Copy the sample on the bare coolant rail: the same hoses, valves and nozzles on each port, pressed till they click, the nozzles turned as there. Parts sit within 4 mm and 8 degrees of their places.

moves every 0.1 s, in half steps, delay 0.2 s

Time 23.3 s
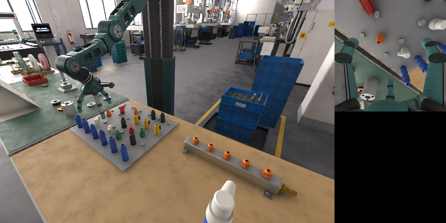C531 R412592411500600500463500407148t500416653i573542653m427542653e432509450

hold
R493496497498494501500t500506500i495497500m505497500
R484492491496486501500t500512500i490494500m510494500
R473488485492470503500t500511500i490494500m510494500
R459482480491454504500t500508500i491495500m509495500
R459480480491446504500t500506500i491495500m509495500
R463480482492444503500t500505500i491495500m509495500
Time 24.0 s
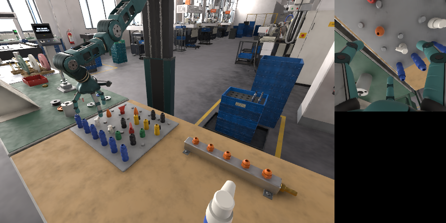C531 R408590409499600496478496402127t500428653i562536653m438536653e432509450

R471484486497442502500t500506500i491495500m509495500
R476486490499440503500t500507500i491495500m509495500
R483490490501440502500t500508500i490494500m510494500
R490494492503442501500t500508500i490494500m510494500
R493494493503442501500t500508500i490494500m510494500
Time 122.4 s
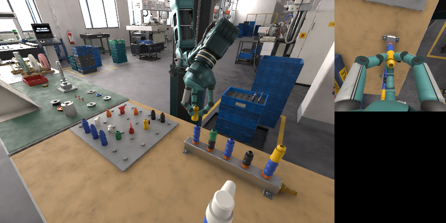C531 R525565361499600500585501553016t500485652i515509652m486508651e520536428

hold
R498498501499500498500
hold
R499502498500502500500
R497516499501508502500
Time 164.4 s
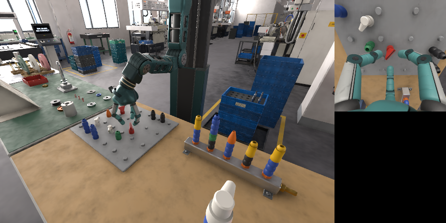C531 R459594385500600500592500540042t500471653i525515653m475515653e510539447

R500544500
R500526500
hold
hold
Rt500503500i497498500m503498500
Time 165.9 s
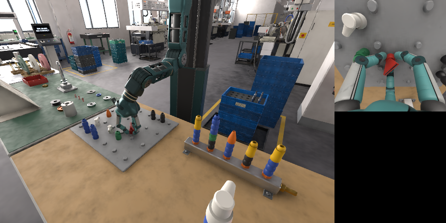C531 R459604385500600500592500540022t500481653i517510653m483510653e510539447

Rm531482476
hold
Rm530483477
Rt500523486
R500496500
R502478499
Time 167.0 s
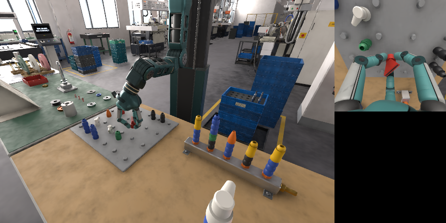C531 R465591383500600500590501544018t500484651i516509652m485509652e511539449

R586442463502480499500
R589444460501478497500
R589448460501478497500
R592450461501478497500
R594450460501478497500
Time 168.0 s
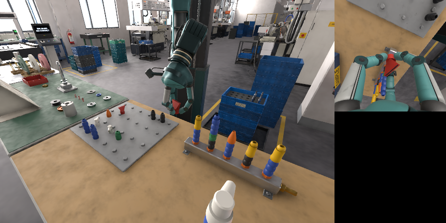C531 R512562363499600499566501575018t500484651i516509652m485509652e515537433

R594458460502476499500i468482476m531484478
R592466461499478498500i468482476m531484478
R573484469499482498500m531484477
R551502479499488498500m531484477
R525506490501494497500i468482475m531484477
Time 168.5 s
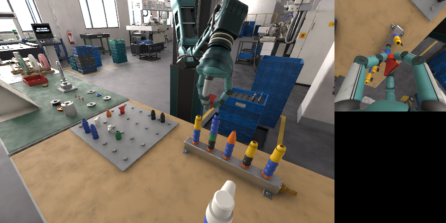C531 R536553353499600500549501587018t500484651i516509652m485509652e525532419

Ri468482475m531484477
R498500501500500500500i468482476m531484478
Ri468483476m531484478
R500500500i468483476m531484478
R502502499i468483476m531484478
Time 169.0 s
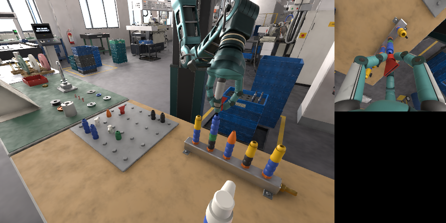C531 R539554351500600500547500588018t500484651i516509652m485509652e526532418

R498514497503496501500i468483476m531484478
R495528496504494502500i468483476m531485478
R496528498i468483476m531485478
R500522500i468483476m531485478
R500518500i468483476m532485478
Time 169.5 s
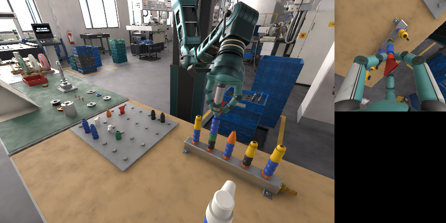C531 R538558351499600502545499589018t500484651i516509652m485509652e525532419

R500514500i468483476m532485478
R498516501i468483476m532485478
R498520501i468483476m532485478
R499522503i468483476m532485477
R499524503i468483477m532485478
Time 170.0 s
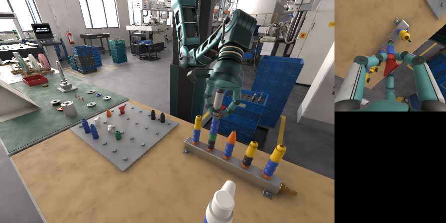C531 R539561351499600501545500589018t500484651i516509652m485509652e525533420

Ri468483477m532485478
R498518501i468483477m532485478
Ri468483477m532485478
Ri468483477m532485478
R501502497500500500500t500524486
hold
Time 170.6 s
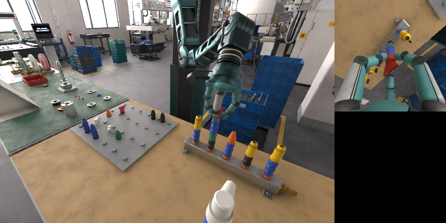C531 R539562351499600500545500589018t500484651i516509652m485509651e524533421

hold
hold
hold
hold
R499504498
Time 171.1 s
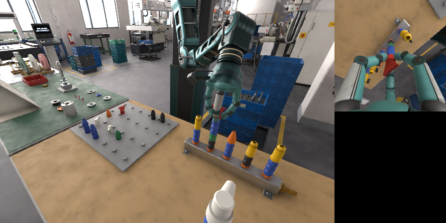C531 R539562351499600500545500589018t500484651i516509652m485509652e525533421

hold
R502500499
R500500500
hold
hold
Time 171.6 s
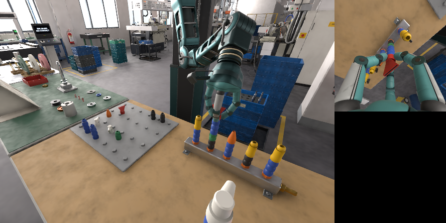C531 R539562350499600501545500589018t500484651i516509652m485509652e525533421

R500502500
Rt500521488i473484481m527485481
Rt500509496i488493494m512493494
Rt500499500i500500501m500500501
Rt500499500i501500500m499500500
Rt500499500i501501500m499501500
Rt500499499i501501499m499501499
Rt500496499i503502499m497502499
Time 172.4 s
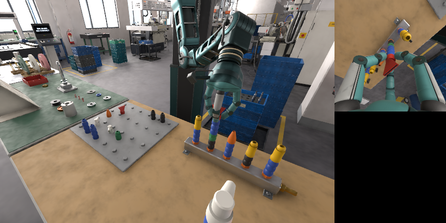C531 R539562351499600500545500589022t500481652i518510653m483510652e525533421

Rt500489500i508505500m491505500
Rt500491501m492504501
Ri504502501
R500498500
R498482501503500501500
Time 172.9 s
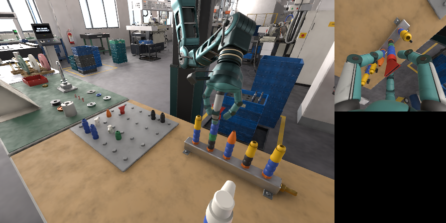C531 R539562350499600501545500589041t500471652i525515652m475514652e525533421

R498460504
R492436510
R482422520500504500500
R462434541500508500500
R443458561500512500500
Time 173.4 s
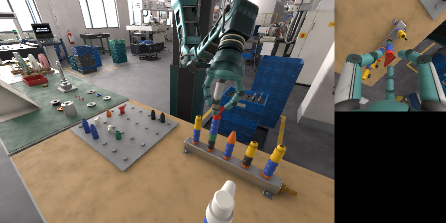C531 R537550353499600501546499589041t500471652i525514653m475515653e526531417

R429486573500514500500
R426502576503514501500t500501500i498499500m502499500
R425512574503514501500t500502500i497498499m503498499
R424518569501516502500t500510497i487492495m513493495
R421524565501516502500t500503500i498499500m502499500
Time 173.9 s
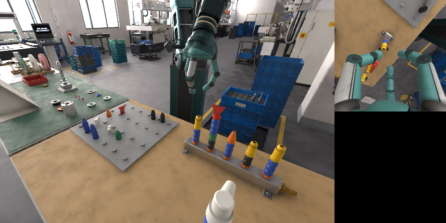C531 R519545371500600501556499583038t500472652i524514653m476514652e518536428

R418526561500516500500t500506498i492495497m508496497
R415528554500516500500t500497501i505503502m496502502
R412528549501516502500
R408528539501516502500t500497502
R407530530498516501500t500499501
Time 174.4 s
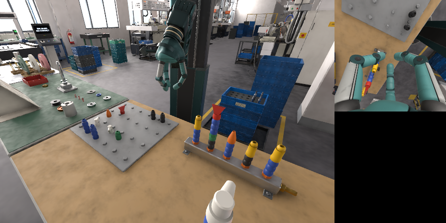C531 R497552386500600501568499574030t500476651i520511652m480511651e512539447

R403530521499518503500
R401530512499518503500
R401528500499516503500
R399528494499516503500
R399528484498516501500
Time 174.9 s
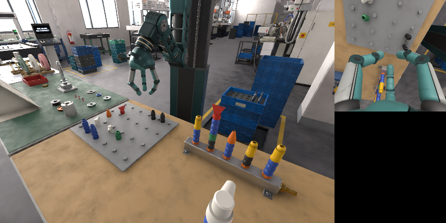C531 R474559392500600501577499563033t500475652i522513652m479512652e512539451

R399526477498516501500
R400526472499514503500
R404528467501514502500
R407532464499514503500
R408534462499514503500
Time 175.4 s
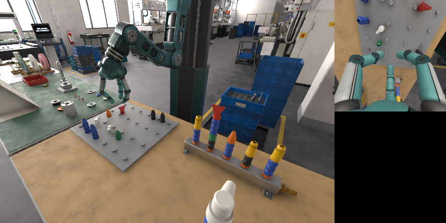C531 R447567387501600500586499552033t500475652i522513652m479512652e504538441

R412542461498512501500
R418548462498512501500
R439550472499510503500
R462544480
R485528489
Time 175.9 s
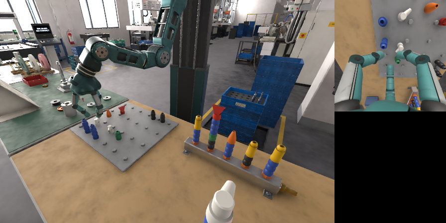C531 R424578378501600500591499541033t500475652i522513652m479512652e489533430

hold
R502502499498500501500
R501500497
hold
hold
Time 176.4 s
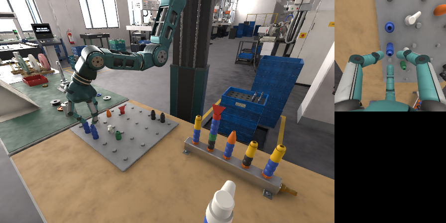C531 R421583376500600500592500540033t500475652i522513652m479512652e486532427

R500500500
R500506500
R500524500
R499540498
R499544498
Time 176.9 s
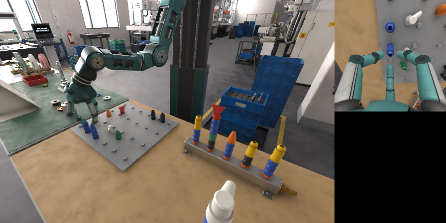C531 R421584376500600499592500540033t500475652i522513652m479512652e486532427

R499538498
R500528500
R502516499
hold
hold
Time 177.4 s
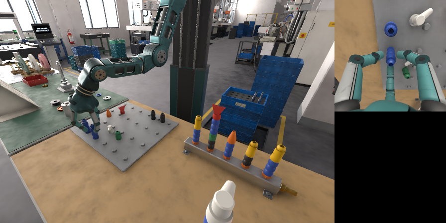C531 R421594376500600500592500540033t500475652i522513652m479512652e486532427

Rt500502500i499499500m501500500
Rt500505500i496498500m503498500
Rt500505500
Rt500505500i496498500m504498500
Rt500505500i496498500m504498500
Rt500505500i496498500m504498500
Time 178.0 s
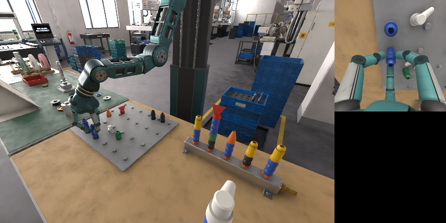C531 R421594376500600500592500540027t500479652i519511652m481511652e486532427

Rt500505500i496498500m504498500
Rt500499500i500500499m504498501
Rt500508496i490494495m509495496
Rt500518490i478487486m520489487
Rt500520489i476486485m522487484
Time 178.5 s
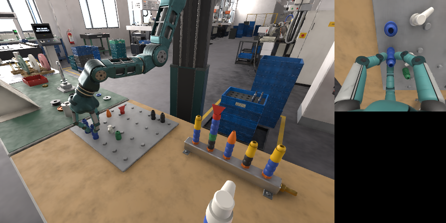C531 R421594376500600500592500540019t500483653i517510653m485509653e486532427

Rm521488485
R501484502
R503462501
R525444497500496500500
R555436491500492500500
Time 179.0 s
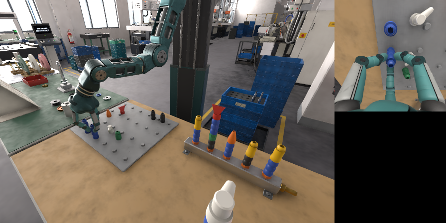C531 R421593376500600500592500540016t500485652i515509652m486508652e486532427

R577440488500490500500t500521489i474485483m523486484
R589448487502488499500t500523487i472483480m526485481
R593456487502486499500t500526485i469482477m529483478
R593462487502486499500
R595468486502488499500t500525485
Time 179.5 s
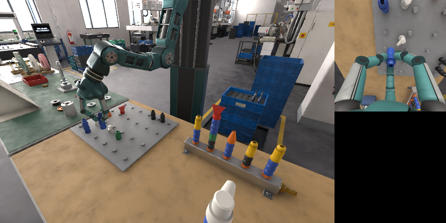C531 R438577373499600499588501547015t500485652i515509652m487508651e497536431

R596470485501488497500
R597470486501486497500
R597468486500486500500
R597470486500486500500
R596470485501486497500
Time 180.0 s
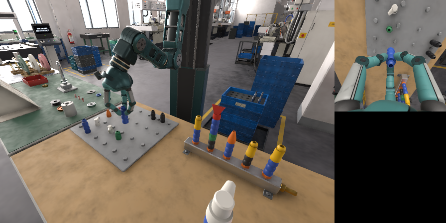C531 R464568370499600500582501558015t500485652i515509652m487508651e505538435

R596470485501486497500
R596470485501486497500
R596470485502486499500
R596470485502486499500
R598470483499486498500
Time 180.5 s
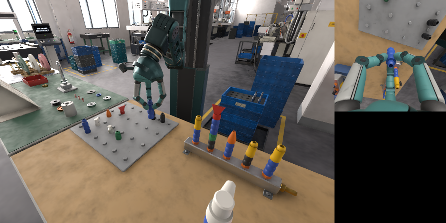C531 R490560366500600500574501568015t500485652i515509652m487508651e511537433

R597472486499486498500
R597474486502486499500t500523487i473483481m526485481
R595476486502486499500t500525484i470481477m529483477
R580484486501488497500t500521488i474484482m524486482
R559494491501492497500t500518490i478486486m521488486
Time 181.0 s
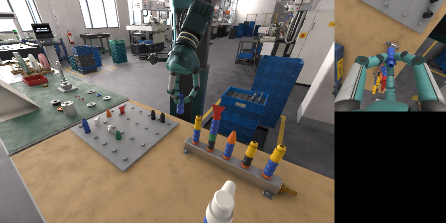C531 R513553362499600500565501576015t500485652i515509652m486508651e516536427

R534500496i478486486
R512500499500498500500i478486486
R500500500i478486486
Ri478486486
Ri478485486
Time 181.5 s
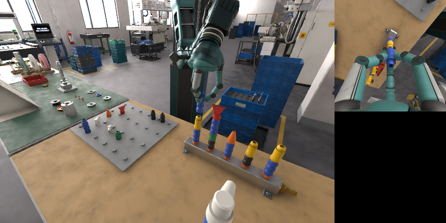C531 R527551360500600500560500580016t500485652i515509652m486508651e521534424

R499512498i478485486
R499526498499500503500i478485486
R499530498i478485486
R500524500499500503500i478485486
R500518500i478485486
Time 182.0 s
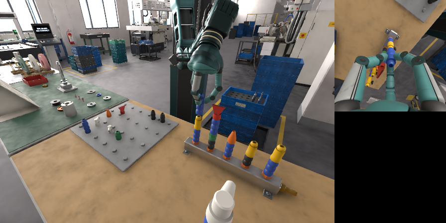C531 R527554360499600500560501580016t500485652i515509652m486508651e521535425

R500514500i478485486
R500514500i478485486
R500514500i478485486
R498514501t500519490i477484485m522487485
R498516501t500522488i474483482m525485482
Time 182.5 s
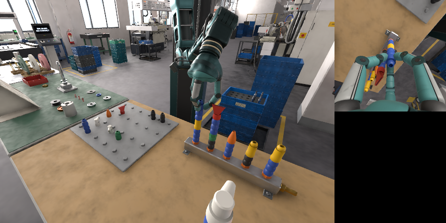C531 R527559360498600499560502580015t500485652i515509652m486508651e520536428

R499516503t500524486i472481479m528484479
R499516503t500525485i470480478m529483478
Ri471480478
R498516501i471480478
R501502497500500500500i471480478
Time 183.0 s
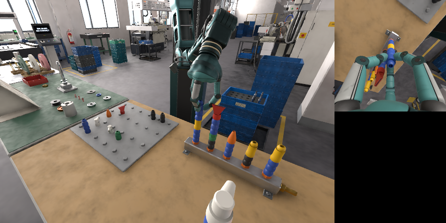C531 R527559360498600498560503580015t500485652i515509651m487508651e520536428

Ri471480478
Ri471480478
Ri471480478
R500500500i471480478
Ri471480478
Ri471480478
Ri471480478
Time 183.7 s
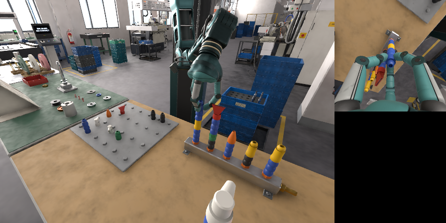C531 R527559360498600498560503580015t500485652i515509652m487508651e520536428

Ri471480478
Rt500515493i483488490m517490490
Rt500501499i498499499m502499499
Rt500499500i501500500m499500500
Rt500499500i501501500m499500500
Rt500499500i501501500m499501500
Rt500498500i501501500m498501500
Rt500492500i505503500m494503500
Rt500493500i506503500m494503500
Ri503502500
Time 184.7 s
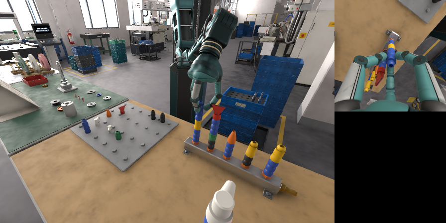C531 R527559360498600498560503580023t500481652i518511652m483510652e520536428

Rm498501501
R500490500502500499500
R498468501503500501500
R491444501
R476422504500504500500
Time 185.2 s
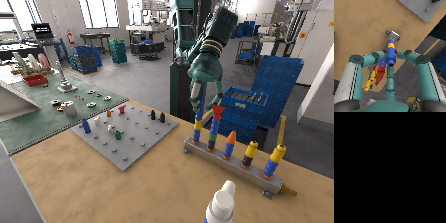C531 R527556360498600499560502580034t500475652i522513652m478513653e521535426

R452428511500508500500
R420460518502512499500
R399496523502514499500
R392518523500516500500
R394530522500516500500
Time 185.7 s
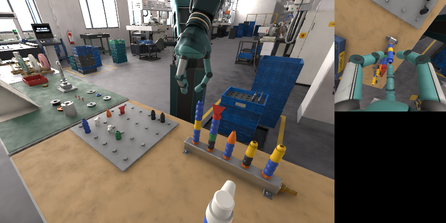C531 R511543363499600500566501575034t500475652i522513652m478513653e517534421

R397536523500516500500
R401540522501514502500
R401540522499514503500
R399540523498516501500
R399540523498516501500
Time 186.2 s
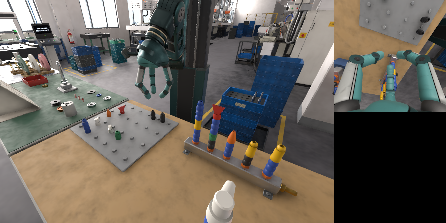C531 R483553369499600500576501565034t500475652i522513652m478513653e508537431

R398542522500514500500
R398542522500514500500
R400540520499516503500
R400540520499516503500
R400540520499514503500
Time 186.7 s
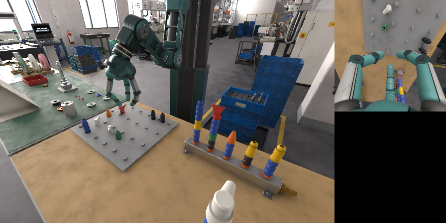C531 R459563375500600500583500555034t500475652i522513652m478513653e503537434

R398540522499514503500
R400540520498514501500
R397538520498516501500
R400538520501516502500
R400540520501514502500
